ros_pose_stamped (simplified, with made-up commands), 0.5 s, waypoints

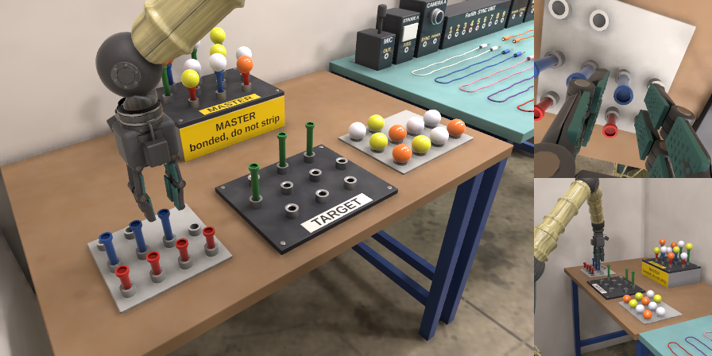R 759 165 99, 0 0 -100, -29 -96 0, 39. Camera 257 475 514, 54 -63 -56, -78 -63 -4
pose: {position: {x: 0.7587, y: 0.1649, z: 0.0992}, orientation: {x: -0.989, y: 0.149, z: -0.002, w: 0.002}}
gripper: {position: 0.0391}

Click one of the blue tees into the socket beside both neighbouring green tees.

pose: {position: {x: 0.7583, y: 0.1640, z: 0.0725}, orientation: {x: -0.989, y: 0.149, z: -0.002, w: 0.002}}
